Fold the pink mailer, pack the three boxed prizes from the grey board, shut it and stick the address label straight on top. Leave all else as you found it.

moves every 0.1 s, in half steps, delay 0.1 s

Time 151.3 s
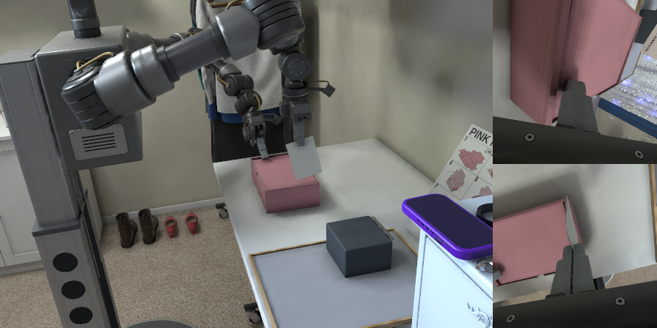C524 R528617537507600503502503400000e512528479 L505647583520562424507422438000e451569672

R498502541515558487500
R499500543518558487500
R499500540521558488500e500508513
R499500540522556489500
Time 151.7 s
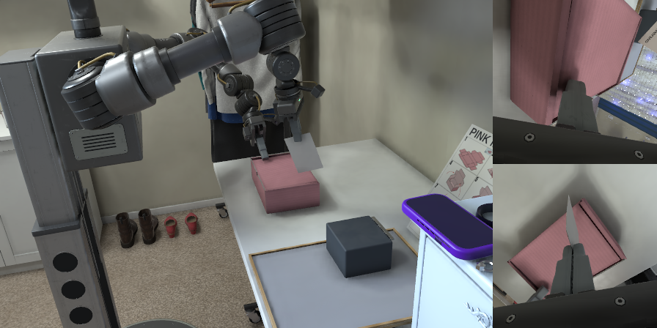C524 R528617545519598509463516408000e512530482 L505647583520562424507422438000e451569672

R498500541524556491500
R498500541523556493500
R499500540526556494500
R498500541528554492500
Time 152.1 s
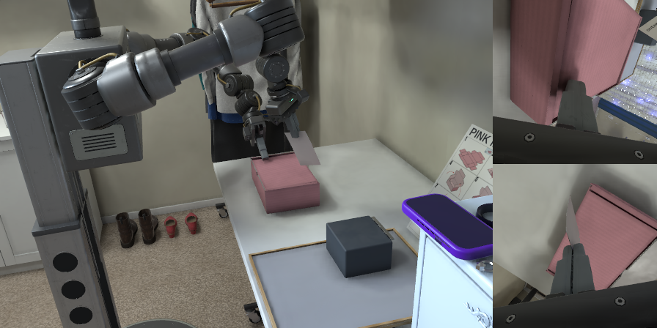C524 R527617554529594516433532433000e513533486 L505647583520562424507422438000e451569672

R498500541529554494500
R499500540530552496500
R499502540531550497500e495504528
R500508534529546497500e490492532
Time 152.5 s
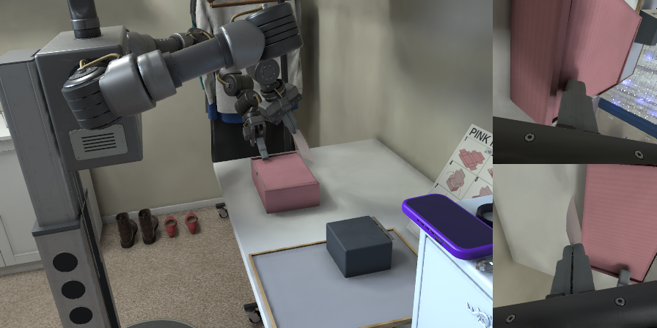C524 R527617562540589522416545469000e512536491 L505647583520562424507422438000e451569672

R499526524520532499500e493504529
R499544511510516499500e501528517
R501538504e504526507
hold
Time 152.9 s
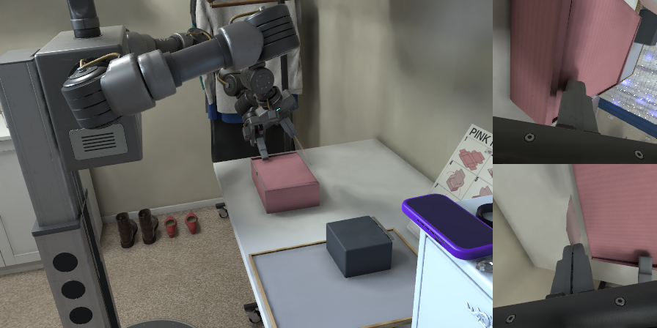C524 R527623565544587524413548486000e512539495 L505647583520562424507422438000e451569672

R500502500502500499500
hold
hold
hold
